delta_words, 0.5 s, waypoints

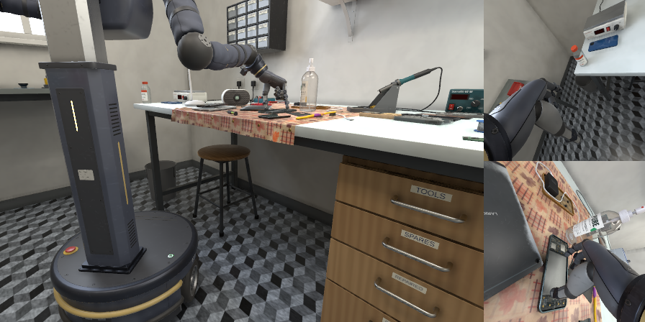R 139 73 990, 13 96 -26, 93 -3 36, 53, tips 15 0 124, 15 93 125, 6 44 74, -10 40 64, -22 39 57. L -711 -96 1278, 0 100 0, -8 0 -100, 72, tips 15 12 123, 15 -106 124, 6 -44 74, -10 -40 66, -22 -39 59. Base. Camera 856, 0 29 96, 100 0 0

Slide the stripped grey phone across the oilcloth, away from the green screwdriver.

R left 2 tipnear 4 ccw 21 tipright 3 close 1t500501500i500500500m500500500r500500502l500500502 L tipaway 0t500500500i500500500r500500500l500500500 B500500500
